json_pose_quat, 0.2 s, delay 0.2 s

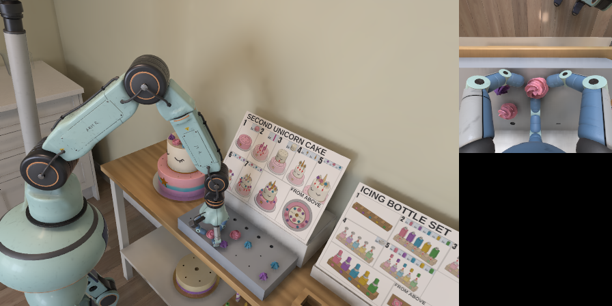R 418 -179 1, 0 0 -100, 17 99 0, 40, tips 0 -28 133, 24 14 132, -24 14 132. Base. Camera 62 -872 845, 41 73 -54, 89 -44 8
{"arm": {"position": [0.418, -0.179, 0.001], "rotation": [0.001, -0.086, -0.996, 0.002], "gripper": 0.040, "thumb": [0.000, -0.028, 0.133], "index": [0.024, 0.014, 0.132], "middle": [-0.024, 0.014, 0.132]}, "base": [0.000, 0.000, 0.000]}

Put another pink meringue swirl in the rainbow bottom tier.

{"arm": {"position": [0.418, -0.179, -0.003], "rotation": [0.000, -0.086, -0.996, 0.002], "gripper": 0.031, "thumb": [0.000, -0.024, 0.133], "index": [0.020, 0.011, 0.133], "middle": [-0.020, 0.011, 0.133]}}
